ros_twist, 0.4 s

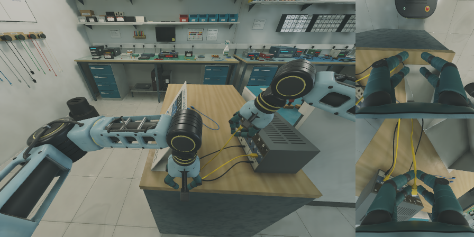R 474 -213 1058, 30 14 -94, 66 69 31, 0, tips 19 -3 130, 19 6 131, -19 11 130, -19 -12 130. L 332 -11 971, 5 0 -100, 0 100 0, 23, tips 18 20 131, 19 -20 131, -19 -19 131, -19 19 131. Base. Camera 140 1 1357, 80 2 -60, 2 -100 0

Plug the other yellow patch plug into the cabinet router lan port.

right_twist: {linear: {x: 0.107, y: -0.011, z: -0.051}, angular: {x: -0.25, y: 0.17, z: -0.65}}
right_gripper: {position: 0.000}
right_thumb: {thumb_x: 0.000, thumb_y: 0.000, thumb_z: 0.000}
right_index: {index_x: 0.000, index_y: 0.000, index_z: 0.000}
right_middle: {middle_x: 0.000, middle_y: 0.000, middle_z: 0.000}
right_ring: {ring_x: 0.000, ring_y: 0.000, ring_z: 0.000}
left_twist: {linear: {x: 0.000, y: 0.000, z: 0.000}, angular: {x: 0.00, y: 0.00, z: 0.00}}
left_gripper: {position: 0.023}
left_thumb: {thumb_x: 0.000, thumb_y: 0.000, thumb_z: 0.000}
left_index: {index_x: 0.000, index_y: 0.000, index_z: 0.000}
left_middle: {middle_x: 0.000, middle_y: 0.000, middle_z: 0.000}
left_ring: {ring_x: 0.000, ring_y: 0.000, ring_z: 0.000}
cmd_vel: {linear: {x: 0.000, y: 0.000}, angular: {z: 0.000}}
